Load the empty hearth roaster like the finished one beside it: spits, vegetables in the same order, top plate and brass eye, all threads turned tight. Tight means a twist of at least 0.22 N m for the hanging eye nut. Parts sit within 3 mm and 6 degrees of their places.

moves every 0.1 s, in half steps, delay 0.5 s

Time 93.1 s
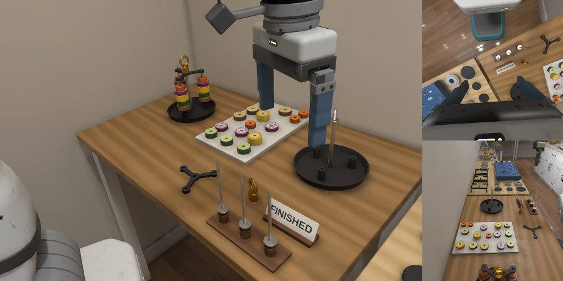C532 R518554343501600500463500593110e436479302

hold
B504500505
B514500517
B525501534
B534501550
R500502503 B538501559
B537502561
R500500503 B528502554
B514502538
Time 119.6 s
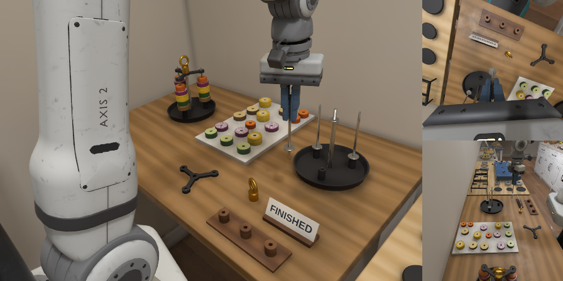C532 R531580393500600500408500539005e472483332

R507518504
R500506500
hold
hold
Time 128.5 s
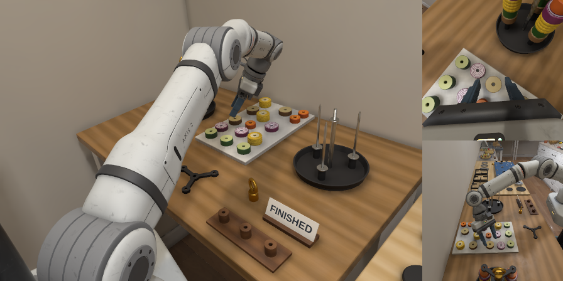C532 R502617483451587508514499599055e493544396

R500502500500500500496
hold
R500500500500500500496
hold
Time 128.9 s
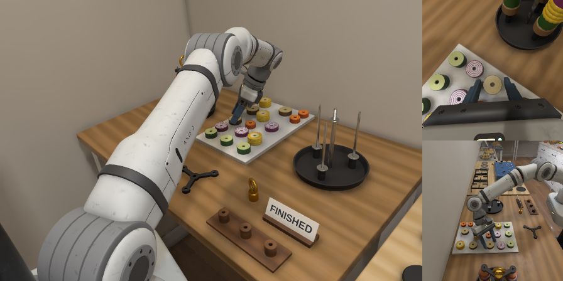C532 R502625483451587508514499599051e493547397

R500500500500500500496
hold
hold
R500480500
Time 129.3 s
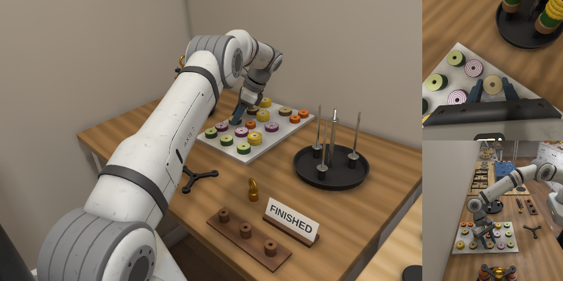C532 R502626483451587507514500599043e493548398

R503460497
R514442486
R528438468500502500500
R551436447500504500500
R569436431500506500500
R579438421499508501500
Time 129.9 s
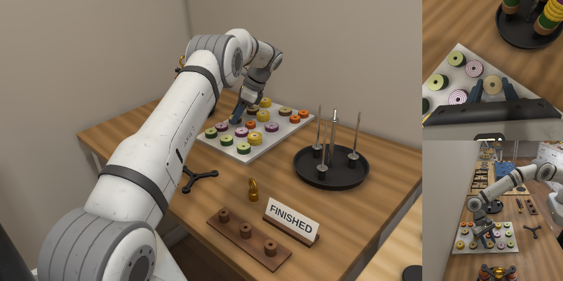C532 R502624483451587507514500599042e493548398

R579440418499510501500
R579442418500510500500
R579442418500510500500
R582444418499510499500
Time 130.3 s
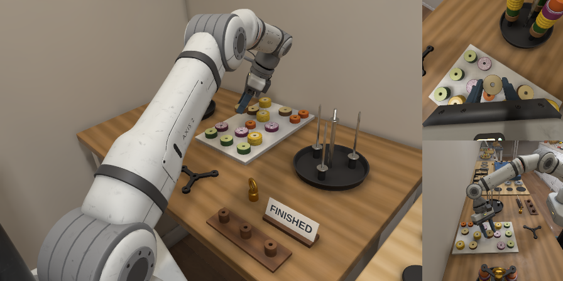C532 R509611475451587509516499599042e495537392

R582446418499510499500
R582446418500510500500
R582448418500510500500
R583452416499510501500
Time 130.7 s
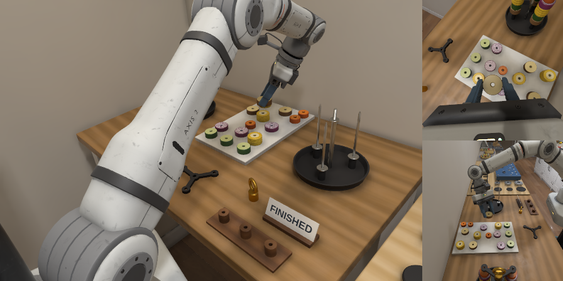C532 R525599458451587513523499597042e501524380

R585456415499510501500
R586470413500510500500
R584486412499508499500
R575500422499506499500
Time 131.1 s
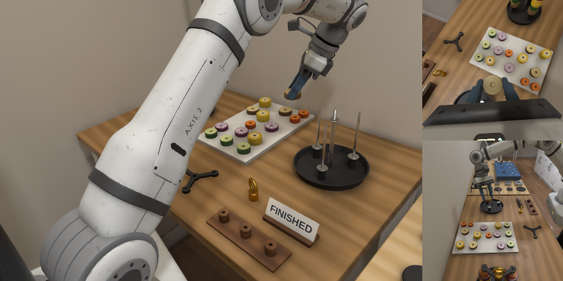C532 R542588441453587516530499595042e506516368

R562512435
R540520458
R522524477500500500500
R507516493
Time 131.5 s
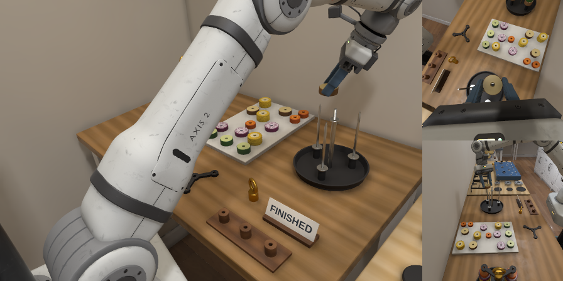C532 R560580423454586519537499593042e513514358

hold
hold
hold
R500500500
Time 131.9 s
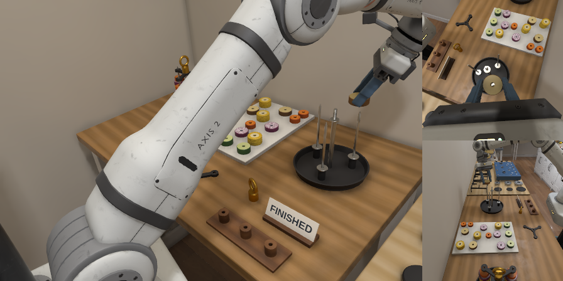C532 R571583412454587520539500592042e519516352

hold
hold
hold
R500514500
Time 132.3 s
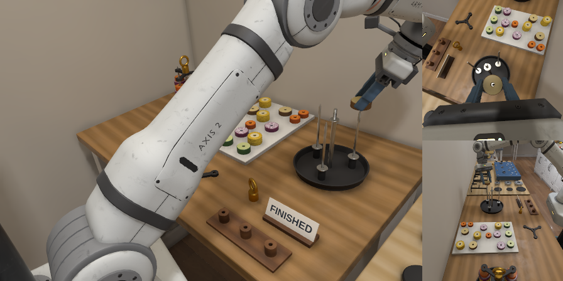C532 R572584411454587520539500592042e520517352

R499530499
R499546499
R500556500
R500576500
R500592500
R499596499
R499586499
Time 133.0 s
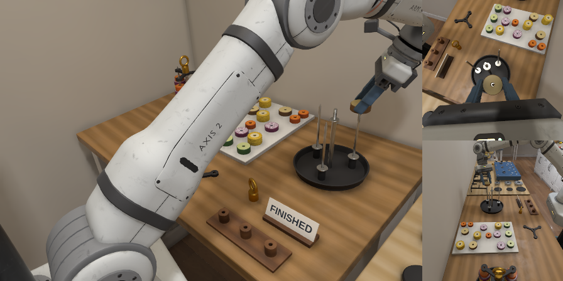C532 R572588411454587520539500592042e521518352

R500566500
R500546500
R500524500
R499512499500500500510
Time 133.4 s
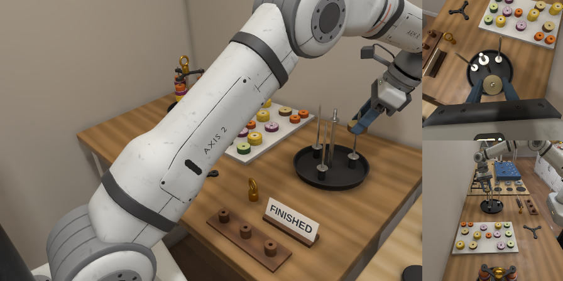C532 R572605411454587520539500592042e524524354

hold
R500500500
hold
hold
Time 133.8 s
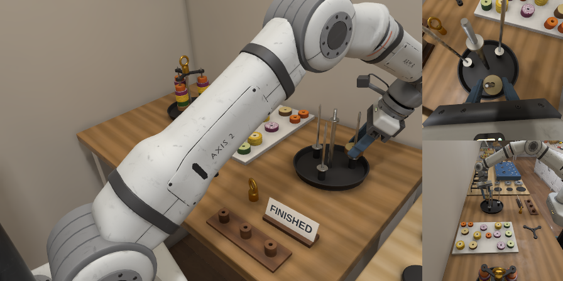C532 R572618411454587520539500592042e527528356

hold
R506482497
R511460494
R515430493
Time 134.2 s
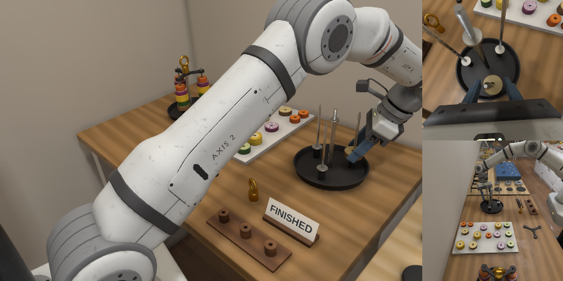C532 R572619411454587520539500592052e527528356

R514412494
R500394500500496500500
R478386509500490500500
R447392521500482500500
R423410528500474500500
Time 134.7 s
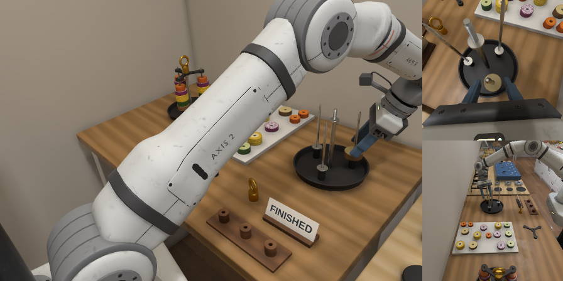C532 R573613410454587520539500592052e526527355

R405440536500470500500
R396470539500468500500
R395514540499468501500
R402550539499470501500
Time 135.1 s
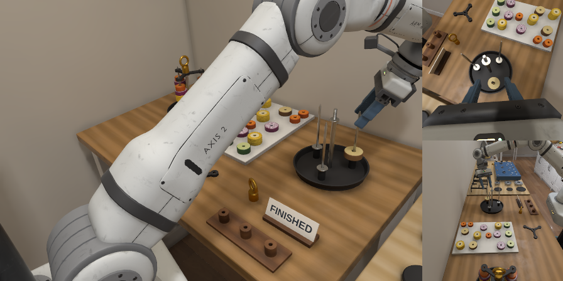C532 R571592411454587518535500594052e523521353

R409572537500472500500
R409578534500474500500
R407576536501474501500
R406572537501474501500
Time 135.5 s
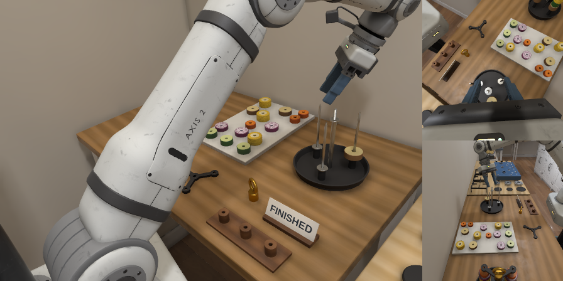C532 R552581419451587507514499599052e511511356

R405566539500476500500
R403560537500478500500
R414554534500486500500
R431546528501492499500
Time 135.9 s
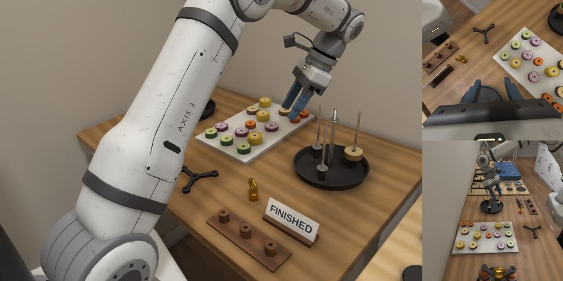C532 R532596426451587497494500600052e503510364

R458538518
R479532508
R496520502
R500506500501500501500
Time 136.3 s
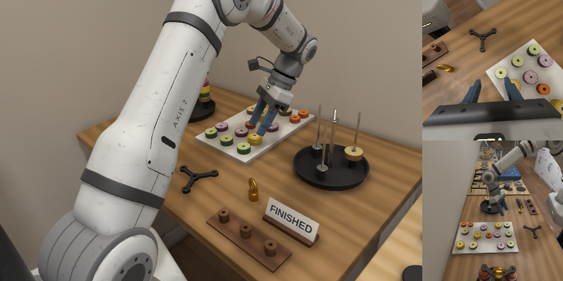C532 R513610435452587489478500597052e496513373

hold
hold
hold
hold
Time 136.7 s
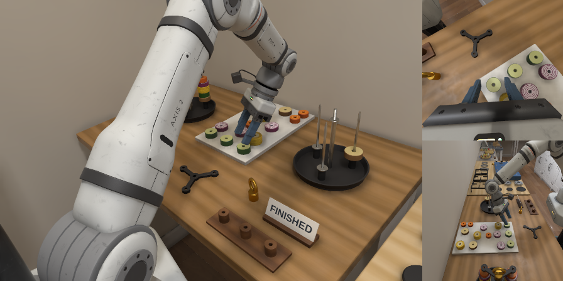C532 R505617438452587488476500597052e493515377

R500500500
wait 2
R500518500
R500536500500500500496
R500542500
R500534500
R501520499500500500496
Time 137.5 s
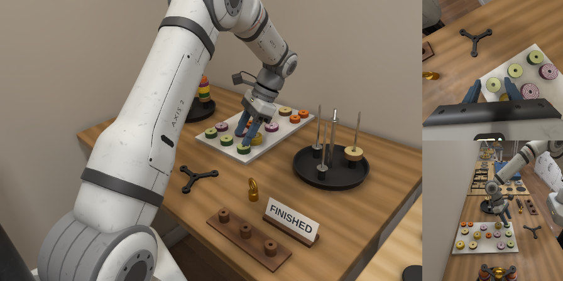C532 R505618438452587489476499597052e493516378

R501510499
R500502500500500500496
hold
R500498500500500500496
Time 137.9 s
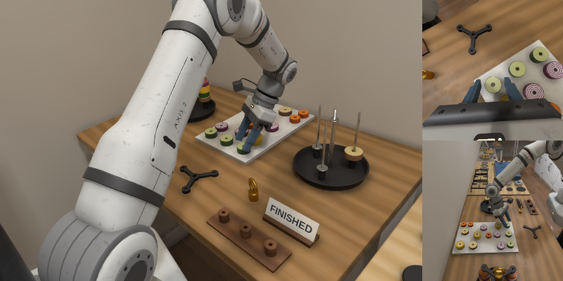C532 R505623438452587488475499597048e494519380

hold
hold
R500500500500500500496
hold
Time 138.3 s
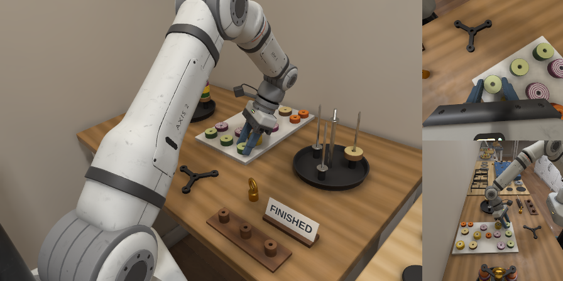C532 R505626438452587488475499597040e495520380

R500500500500500500506
R500496500
R500480500
R501458499500500500506
R517436491500502500500
R538422484500508500500
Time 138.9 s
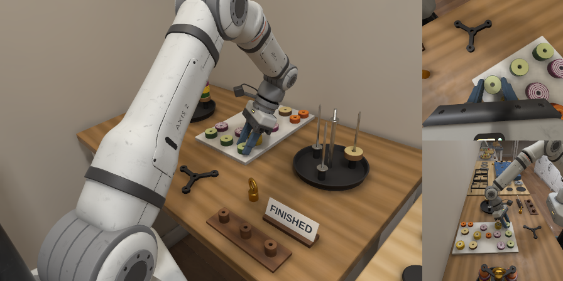C532 R505626438452587488475499597037e495520381

R563414475500516500500
R580412469500524500500
R586412466500530500500
R588414466499532501500
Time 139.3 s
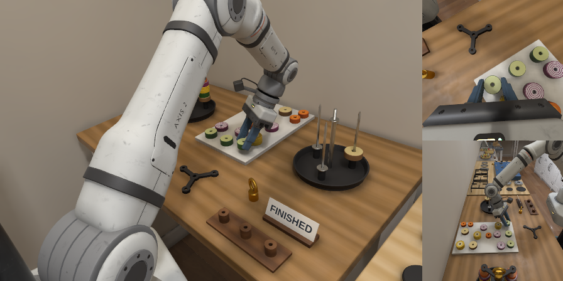C532 R506621438452587488476499597037e494518379

R591418466499534501500
R597426463499534499500
R602436460499534499500
R607446458500534500500
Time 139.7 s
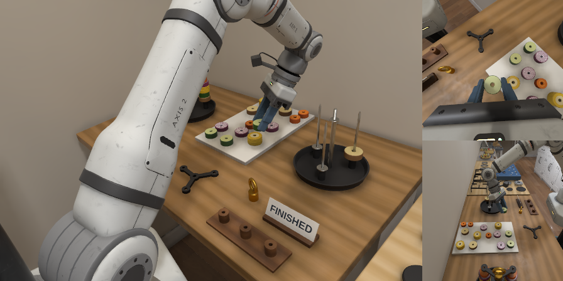C532 R522601431451587497491499600037e498510368

R614464457500532500500
R614478457500530500500
R602496460500524500500
R586512466500516500500
